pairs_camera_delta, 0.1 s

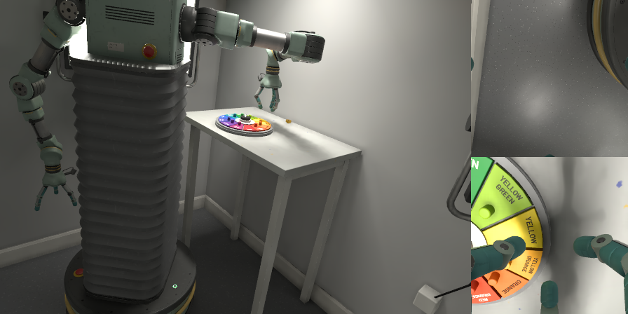R 151 -230 1490, -8 92 38, 100 7 4, 51, tips 0 -34 146, 29 17 146, -29 17 146. L -794 194 1440, -13 91 39, 99 14 0, 142, tips 0 82 147, 71 -41 147, -71 -41 147. Base. Camera 1288, 13 -91 -38

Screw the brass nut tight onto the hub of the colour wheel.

R: position x=+32 y=-5 z=+22 rotation rx=+3.3 ry=-19.5 rz=-9.7 grip=-1 thumb thumb_x=+0 thumb_y=+1 thumb_z=+0 index index_x=+0 index_y=+0 index_z=+0 middle middle_x=+0 middle_y=+0 middle_z=+0 | L: position x=+0 y=+0 z=+0 | base forward=+0 left=+0 turn_left=+0.0
